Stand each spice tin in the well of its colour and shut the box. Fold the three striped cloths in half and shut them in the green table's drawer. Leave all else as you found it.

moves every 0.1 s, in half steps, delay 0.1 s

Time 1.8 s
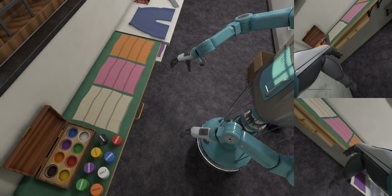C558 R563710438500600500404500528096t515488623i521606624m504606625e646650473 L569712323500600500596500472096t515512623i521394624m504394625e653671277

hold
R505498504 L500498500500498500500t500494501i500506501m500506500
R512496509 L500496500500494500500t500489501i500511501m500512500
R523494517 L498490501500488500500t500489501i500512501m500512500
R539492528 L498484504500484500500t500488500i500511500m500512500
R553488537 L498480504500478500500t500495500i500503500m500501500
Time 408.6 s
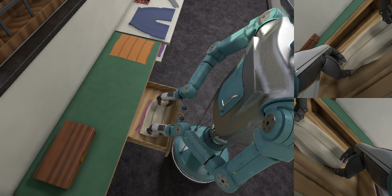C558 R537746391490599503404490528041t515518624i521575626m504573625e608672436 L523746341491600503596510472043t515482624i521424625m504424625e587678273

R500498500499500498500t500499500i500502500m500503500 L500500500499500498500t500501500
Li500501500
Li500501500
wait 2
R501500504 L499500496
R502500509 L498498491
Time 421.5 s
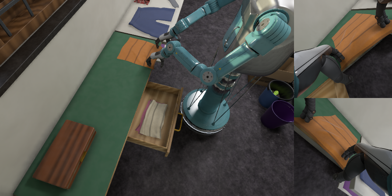C558 R539725501504600499404504528065t515507624i521587625m504587625e619661539 L523723456505600498596495472064t515493624i521414625m503414625e590671392

L489506506m501500500
L494510502
L498510501
Ri501500500 L498506501
hold
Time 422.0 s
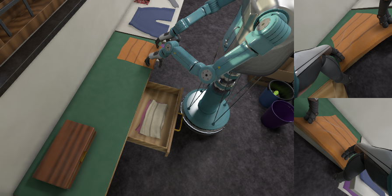C558 R539725501504600499404504528065t515507624i521587626m504587625e619661539 L521725457504600499596495472063t515493624i521414625m504415625e589671394

Li500499500
Lm500498500
hold
Ri499500500m501496500 Lm500498501
L500504500
hold
L500506500
Lm500497501
hold
Rm500496500 Lm500496501
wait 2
L503506500m500495501
L504506499
L508504497m500495501
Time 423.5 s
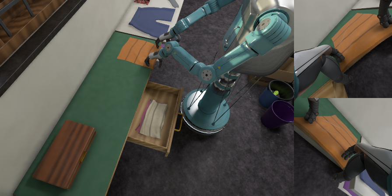C558 R539725501504600499404504528065t515507624i521587625m504587625e619661539 L521725457504600499596496472064t515493624i521413625m504415625e589671394

L511506494
Ri501500500 L512506493
L515506494
L515506494m500501500
Rm500497501 L515508494m500505500
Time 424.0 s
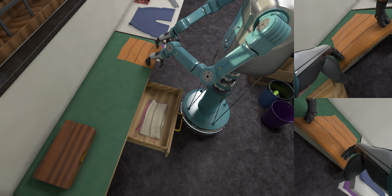C558 R539725501504600499404504528064t515507624i521587625m504586625e619661539 L523724457504600499596496472068t515493624i521413625m504407626e590672393

L512508493m500507500
L511506494m500508500
Rm500497500 L509506496m500509500
Lm500509499
hold
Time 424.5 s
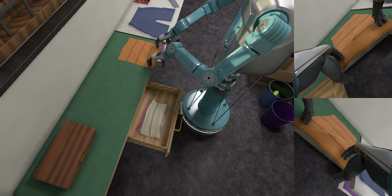C558 R539724501504600499404504528064t515507624i521587625m504586626e619661539 L526724456504600499596496472066t515493624i521413625m504410626e592672391

L503506498m500507500
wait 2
Lm500503500
Lm500502500
R503504500 L503504498
R504502502501500502500 L503502498501500502500m500501500
R505498504503500508500 L503498498503500508500
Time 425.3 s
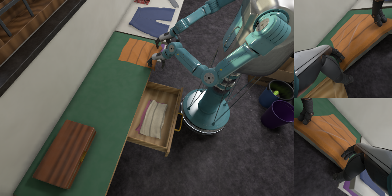C558 R539724501504600499404504528064t515507624i522587625m504586625e619661539 L526725456504600499596496472064t515493624i521413625m504415625e592672391

R504496505504500515500m500498500 L500494497504500515500
R501496504506500521500m500501500 L499496498506500521500m500498500
R501500504508500524500m500502500 L499502498508500524500
R501504504508500527500m500502500 L502506499508500527500
R501508502508500527500m500502500 L500506500508500527500m500499500
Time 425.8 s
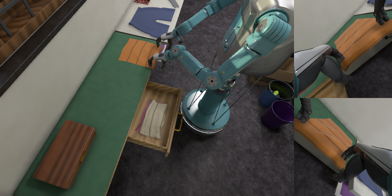C558 R539724503489599504405488528064t515507624i522587625m504585626e623664540 L525724455489599503595511472064t515493624i521413625m504415625e597675387

R501510502508500527500 L498508501508500527500
R500510503508500527500 L497510500508500527500
R500510503508500527500 L497510500508500527500
R498510501508500527500 L497510500508500527500
R497510502508500527500 L497510500508500527500
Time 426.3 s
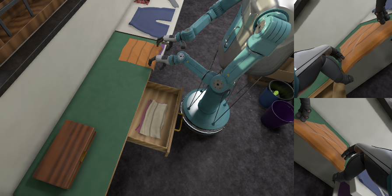C558 R538726504463592511412461526065t515507624i522587625m504587626e631670538 L524726455463592511588539474064t515493624i521413625m504414625e609679387

R494510502508498527500e508508487 L496510501508498527500e528508514
R495510504508500527500e502506483 L494510502508498527500e513504510
R494510502508500527500 L494510502508500527500e500500507
R494510502508500527500 L494510502508500527500e488498504
R494508502508500527500 L492508503508500527500e476496505
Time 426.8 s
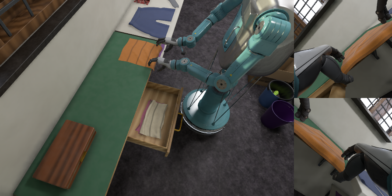C558 R536728504443581517423441523065t515507624i522587625m504587626e632671534 L522728456444581516578559478064t515493624i521413625m504414625e612680389

R490506503506500521500 L490506503505500524500e474494509
R485504504505500514500 L484502505505500516500e475494514
R481500504503500508500 L482500506e481496514
R479500506 L481500504501500502500e484496512
R484498505 L484498505e487496510
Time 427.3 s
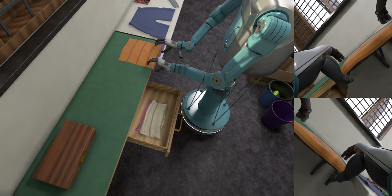C558 R532729505431569521433428519065t515507624i522587625m504587626e629672528 L518729457431569520567572481064t515493624i521413625m504414625e606678392

R490500503 L490498503e492498506
Le497500502
L498500501
hold
hold
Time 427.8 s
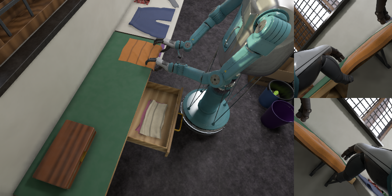C558 R530729506431569521433428519065t515507624i522587625m504587626e627671526 L516729458431569520567572481064t515493624i521413625m504414625e604678394

hold
R500498500
R498496501 L500498500
R498494501 L497494500
R498492501 L496490501
R498490501 L496490501
R498488501 L497490500
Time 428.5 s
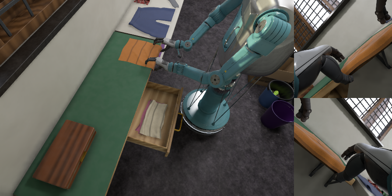C558 R530728506431569521433428519065t515507624i522587625m504587626e628671527 L515728458431569520567572481064t515493624i521413625m504414625e604678393

R498488501 L500488500
R500488500 L500488500
R500488500 L500488500
R500490500 L500488500
R500490500 L500490500
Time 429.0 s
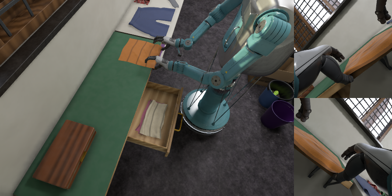C558 R529724506431569521433428519065t515507624i522587625m504587626e628671530 L515724458431569520567572481065t515493624i521413625m504414625e605678392

R502490499 L502490499
R504490499 L503488498
R504490499 L504488499
R504490499 L504490499
R504490499 L504490499
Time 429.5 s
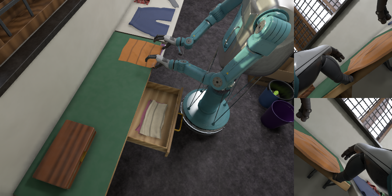C558 R530721506431569521433428519065t515507624i522587625m504587626e630671532 L516721458431569520567572481065t515493624i521413625m504414625e607679390

R504490499 L504490499
R503488498 L504490499
R502490499 L502490499
R502490499 L500488500
R500490500 L500490500
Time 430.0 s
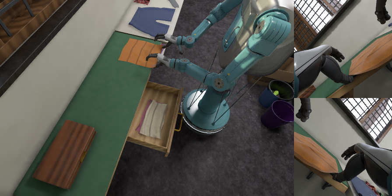C558 R531718506431569521433428519065t515507624i522587625m504587626e631671534 L516718458431569520567572481065t515493624i521413625m504414625e609679389

R496490501 L497492502
R492492503 L492492503
R490496503 L490494503
R488496504 L490496503
R490496503 L490498503
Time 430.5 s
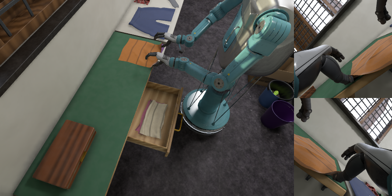C558 R530717506431569521433428519065t515507624i522587625m504587626e630670534 L515716458431569520567572481065t515493624i521413625m504414625e608679389

R492498503 L491498502
R496500501 L494498502
R497500500
hold
hold
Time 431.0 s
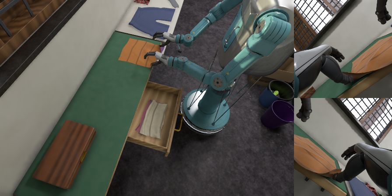C558 R528716507431569521433428519065t515507624i522587625m504587626e629670534 L513716459431569520567572481065t515493624i521413625m504414625e607678390

Rt500501500m500499500 Lt500499500i500501500
R500502500499500496500t500506500i500495500m500495500 L502502499499500496500t500494500i500505500m500505500
R500504500496500491500 L502504499498500491500
R500504500496500488500t500505500i500495500m500495500 L500504500497500490500t500495500i500505500m500505500
R501504502497500490500t500504500i500495500m500495500 L500506500496500488500t500496500i500505500m500505500
R501506502497500490500t500504500i500495500m500495500 L500506500496500488500t500496500i500505500m500505500
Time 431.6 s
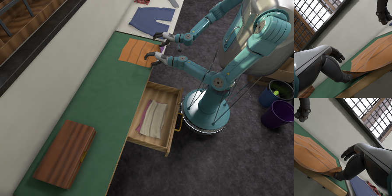C558 R528717507435574519429433521053t515513624i521581626m504581626e629670535 L514717458435574519571568480053t515488624i521419625m504419625e607679390

R500506500496500488500t500504500i500495500m500494500 L500504500497500490500t500496500i500505500m500505500
R500504500496500488500t500504500i500495500m500494500 L500504500497500490500t500496500i500505500m500505500
R502504499497500490500t500504500i500495500m500494500 L502504499496500488500t500496500i500505500m500505500
R502504499499500488500t500504500i500495500m500494500 L502504499496500488500t500496500i500505500m500505500
R502504499498500487500t500504500i500495500m500494500 L502504499497500490500t500496500i500505500m500505500
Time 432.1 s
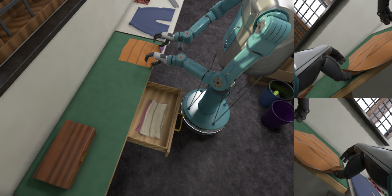C558 R528719507443580517423440522040t515518624i521574626m504573626e629669536 L514718458443580517577560478041t515482624i521426625m504427625e606678390

R502504499496500488500t500504500i500494500m500494500 L500504500497500490500t500496500i500505500m500505500
R502504499497500490500t500504500i500494500m500494500 L501504502496500488500t500496500i500505500m500505500
R502502499497500490500t500504500i500494500m500494500 L503504500496500488500t500496500i500505500m500505500
R503502500496500488500t500504500i500494500m500494500 L503504498496500488500t500496500i500505500m500505500
R503504500496500488500t500504500i500494500m500494500 L502504499497500490500t500496500i500505500m500505500
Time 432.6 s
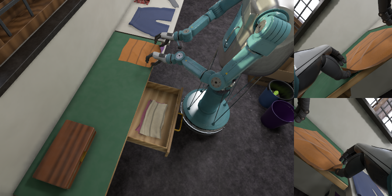C558 R529720506452586515417449524025t515524624i521565626m504563626e628668537 L515720458451586514583551476027t515476624i521434625m504434625e603677389

R502504499497500490500t500505500i500494500m500494500 L502504499497500490500t500496500i500505500m500505500
R502504499497500490500t500505500i500494500m500494500e490492507 L503504500498500487500t500495500i500505500m500505500
R503504498496500488500t500505500i500494500m500494500 L503502500498500487500t500495500i500505500m500505500
R503504500496500488500t500505500i500494500m500494500 L503502500497500490500t500495500i500505500m500505500
R503502500497500490500t500505500i500493499m500494499 L503502498497500490500t499495500i500505500m500505500
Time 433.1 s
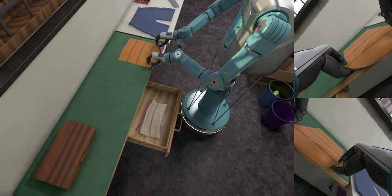C558 R530721506461591512412459525009t516531624i521556626m504554626e626667538 L516721458461591512588541475013t516470624i521442626m504442625e600676388

R503502500497500490500t500505500i500493499m500494499 L503504498496500488500t499495500i500506500m500505500
R504502499496500488500t499505500i500494499 L502502499496502488500t500495500i500506500m500505500
R503502500496500488500t499505500 L503502500496502488500t500495500i500506499m500505500
R503502500497500490500t500507500 L504502499497500490500t500495500i500505499m500505500
R502502499500500493500t500506498i499496499m500498499 Lt500494500i500504499
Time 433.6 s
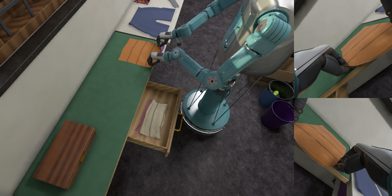C558 R532722506472596508408470527000t515535625i522548625m504548626e624665539 L517722457472596508592529473000t515463625i521449626m504451626e596674388

Rt501514496i498492497m500495498 Lt500493500
Rt502521492i498488494m501493496 Lt501493498i500504499m500502499
Rt503523492i498486494m501493496 Lt501486495i499510496m500505497
Lt502480492i498515494m501507496
Ri496489495 Lt502478491i498514494m501507496
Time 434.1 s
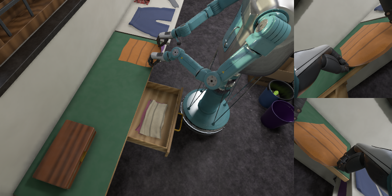C558 R532722506474596508408472527000t514538625i522547625m504547626e624665539 L517722457473596508592528473000t515462625i521452625m504453625e596674388

Ri498488494
L500502500499500498500
L500500500
L500500500e495496494
hold
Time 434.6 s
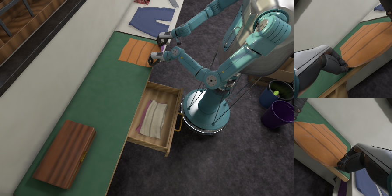C558 R532722506474596508408472527000t513538625i522545624m504547626e624665539 L518722457474596508592527473000t513461625i519452625m504454625e596674388

hold
hold
R498496501 L500496500
R498490501499500498500 L497492500
R495482504 L493484500
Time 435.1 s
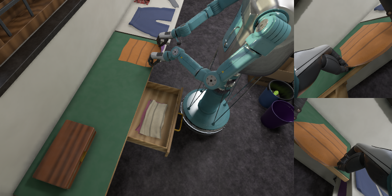C558 R532722506474596508408473527000t513538625i522545624m504547626e624665539 L518722457474596508592527473000t513461625i519452625m504453625e595674387

R492476503499500498500 L491476502500500497500
R488468504499500496500 L490466503499500496500
R485458504 L487458502498500494500
R485452504499500496500 L485452504498500494500
R486448505498500494500e478476514 L485448504498500494500
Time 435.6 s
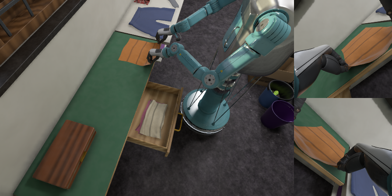C558 R529713507476597507407475527000t513538625i522545624m504548626e621662542 L515713458477597507593524473000t513461625i519452625m504454625e590671388

R486448505498502494500e478474514 L485448504498500494500
R486446505498502494500 L487446502499500496500
R490446503498500494500 L491446502498500494500
R494446502498500494500 L496446501498500494500
R497446502498500494500 L496444501498500494500
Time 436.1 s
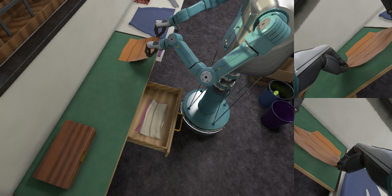C558 R526700507481598505406480528000t513538625i522545624m504548626e616656544 L512700458481598506594519472000t513461625i519452625m504454625e585668389

R498444501498500494500 L497444500498500494500
R499444498498500494500 L498444501498500494500e474478505
R499444498498500494500 L498446501498500494500e472476506
R500446500500500493500 L500446500498500494500
R502446499500500493500 L502446499498500494500
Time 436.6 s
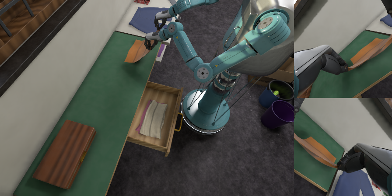C558 R526686508486599504405486528000t513538625i522545624m504548626e612651546 L512686459486599504595514472000t513461625i519452625m504454625e578663390

R506446498498500494500e482472506 L506446498498500494500
R510446497498500494500e484472509 L510446497497500492500
R515448496498500494500 L515448496497500492500
R518450494497500492500 L518450497498500491500
R521450494498500491500 L521450494500500493500
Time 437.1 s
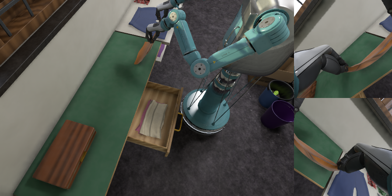C558 R528671507492600502404491528000t513538625i522545624m504548626e608644548 L514671458492600502596508472000t513461625i519452625m504454625e573658393

R522452493500500493500 L524452492498500494500
R531460491500500493500 L530458490497500492500
R537466489498500494500 L537468489
R543478487498500494500 L543478487499500496500
R545488486 L546488488
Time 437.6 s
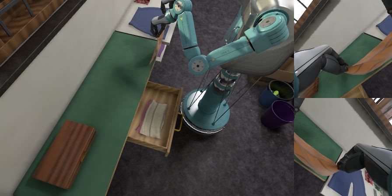C558 R537659504498600500404498528000t513538625i522545624m504548626e606641548 L523659455498600501596502471000t513461625i519452625m504454625e570655394

R543496487 L542496489
R537498489 L537500489498498497500
R531500491 L531500491
R527500492500500497500 L527500492499500498500
R522500493e501498504 L522500493
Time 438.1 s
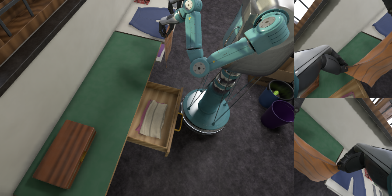C558 R548658501499600500404499528000t513538625i522545624m504548626e608643549 L533658452500600500596500472000t513461625i519452625m504454625e572657392

R516500495 L516500495
R510500497 L510500497
R506502498 L506500498
L504500499e498496494
R502500499
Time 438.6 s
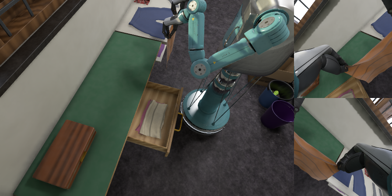C558 R551658500500600500404500528000t513538625i522545624m504548626e608643550 L537658451500600500596500472000t513461625i519452625m504454625e573658392

hold
hold
hold
hold
B500502500
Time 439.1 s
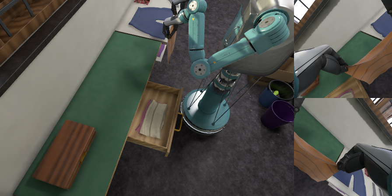C558 R551658500500600500404500528000t513538625i522545624m504548626e608643550 L537658451500600500596500472000t513461625i519452625m504454625e573658391

B500508500
B500516500
B500526500
B499535500
B499542500
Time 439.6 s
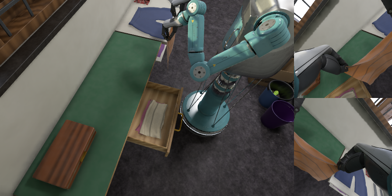C558 R549658494500600500404500528000t513538625i522545624m504548626e606643543 L535658445500600500596500472000t513461625i519452625m504454625e571658385

B499549500
B499555500
B499560500
B499563500
B499566500
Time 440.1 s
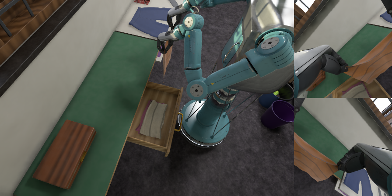C558 R541658463500600500404500528000t513538625i522545624m504548626e597643509 L526658414500600500596500472000t513461625i519452625m504454625e561658351

B499567500
B499567500
B499566500
B499564500
B499560500
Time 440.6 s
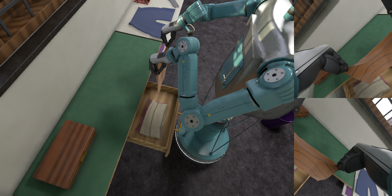C558 R532658431500600500404500528000t513538625i522545624m504548626e589643480 L517658382500600500596500472000t513461625i519452625m504454625e553658322

B499555500
B499548500
B499541500
L500500503 B500534500
B500526500
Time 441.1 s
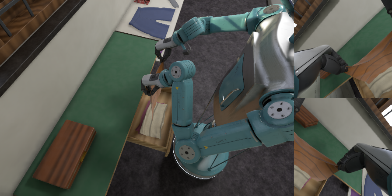C558 R524658402500600500404500528000t513538625i522545624m504548626e581643452 L509658353500600500596500472000t513461625i519452625m504454625e546658294

B500517500
B500508500
hold
hold
hold
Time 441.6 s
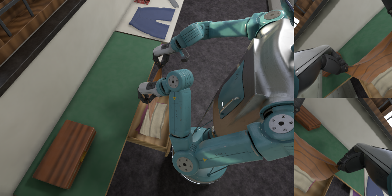C558 R521658395500600500404500528000t513538625i522545624m504548626e579643444 L507658346500600500596500472000t513461625i519452625m504454625e543658286

hold
hold
hold
hold
R502502499 L502502499
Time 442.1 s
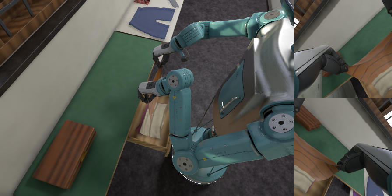C558 R521658395500600500404500528000t513538625i522545624m504548626e579643444 L507658346500600500596500472000t513461625i519452625m504454625e543658286

R503504498 L503504498
R506506498 L506506498
R510508497499500498500 L510508497499500498500
R515512496 L515514496
R516516495500500497500e504498509 L518518494500500497500e509506486
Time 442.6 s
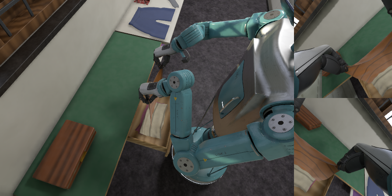C558 R523659394500600500404501528000t513538625i522545624m504548626e580644444 L509659345501600499596499472000t513461625i519452625m504454625e545659285

R520520493499500496500e502490513 L520518493499500496500e510506483
R521520491499500496500e506496511 L521518491e509508486
R522520493499500496500e506496511 L521520491499500496500
R522520493e504492512 L521520491
R520520493498500497500t504520492e504498509 L522520493499500496500
